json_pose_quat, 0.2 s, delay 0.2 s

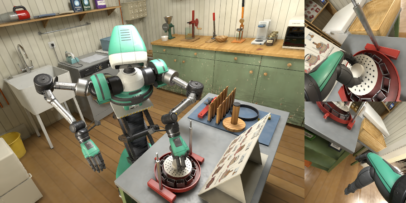R 367 -346 54, 0 -1 -100, 97 26 0, 96, tips 15 -12 123, 21 105 125, 4 106 125, -12 107 122, -28 104 102. L 621 -1 89, 0 1 -100, -99 12 0, 45, tips 15 -15 124, 24 -74 125, 6 -75 125, -10 -42 56, -22 -41 51. Base. Camera 1156 -315 808, -80 33 -50, 43 90 -10
{"right": {"position": [0.367, -0.346, 0.054], "rotation": [0.003, 0.607, 0.794, -0.001], "gripper": 0.096, "thumb": [0.015, -0.012, 0.123], "index": [0.021, 0.105, 0.125], "middle": [0.004, 0.106, 0.125], "ring": [-0.012, 0.107, 0.122], "little": [-0.028, 0.104, 0.102]}, "left": {"position": [0.621, -0.001, 0.089], "rotation": [0.001, -0.665, 0.747, 0.003], "gripper": 0.045, "thumb": [0.015, -0.015, 0.124], "index": [0.024, -0.074, 0.125], "middle": [0.006, -0.075, 0.125], "ring": [-0.010, -0.042, 0.056], "little": [-0.022, -0.041, 0.051]}, "base": [0.000, 0.000, 0.000]}

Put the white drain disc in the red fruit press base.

{"right": {"ring": [-0.013, 0.107, 0.122]}, "left": {"position": [0.614, 0.000, 0.073], "rotation": [0.013, -0.665, 0.747, 0.008], "gripper": 0.030, "thumb": [0.016, -0.033, 0.121], "index": [0.023, -0.065, 0.124], "middle": [0.006, -0.066, 0.123], "ring": [-0.011, -0.042, 0.056], "little": [-0.021, -0.041, 0.051]}}
